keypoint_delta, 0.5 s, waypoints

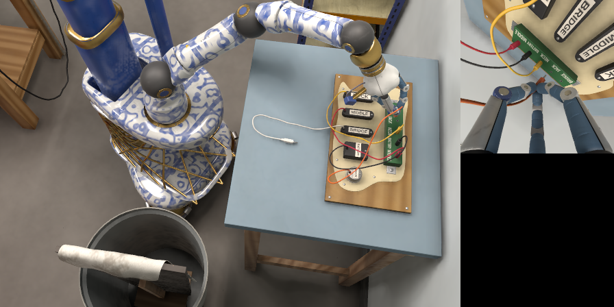R 399 1043 565, 54 79 -30, 14 27 95, 3, tips 0 -10 146, 6 4 145, -9 6 146. Base. Camera 1163, -3 92 39, 100 3 0

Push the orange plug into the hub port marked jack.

R520525511501499504498498495t500501499i499499500m502498499 B500500500
